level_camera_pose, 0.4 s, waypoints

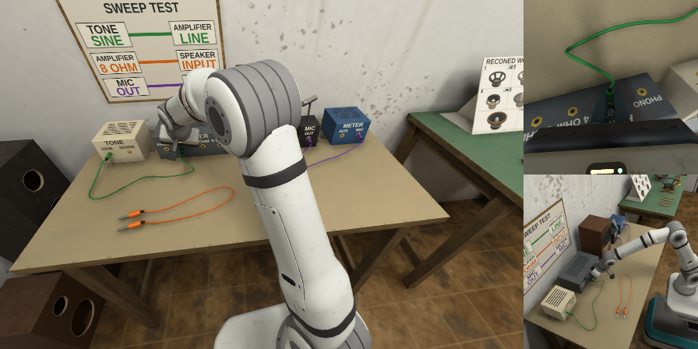R -281 455 622, -26 84 48, -97 -22 -13, 11. Base. Camera 1331, 0 68 73, 100 0 0
R430614405474584548403478487011 B500500500

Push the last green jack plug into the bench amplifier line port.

R430614405474584547403478487034
